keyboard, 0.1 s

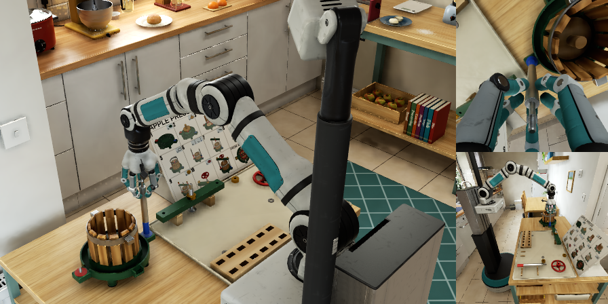R -258 1035 1478, 0 100 0, -76 0 64, 25, tips 0 -21 147, 20 -6 147, 12 17 146, -12 17 147, -20 -6 147. Base. Camera 1251, 0 52 85, 100 0 0

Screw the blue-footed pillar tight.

> s1 q11 x1
